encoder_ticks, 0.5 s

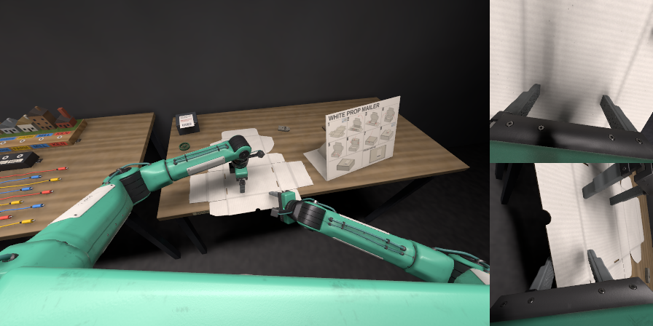R joints 23 46 -64 122 12 -48 -32, 482 -104 8, 59 44 -67, 69 14 71, 55. L joints 57 19 -75 86 58 -91 -16, 579 38 15, 0 0 -100, -98 -20 0, 104. Torso joints 676. Base. Camera 129 2 663, 65 2 -76, 3 -100 0
2315,2576,1316,3434,2180,1501,1680,55,2693,2260,1197,3028,2713,1012,1869,104,676,0,0,2048

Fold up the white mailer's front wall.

2412,2571,1321,3464,2338,1392,1655,40,2688,2259,1193,3018,2708,1022,1863,104,675,0,0,2048
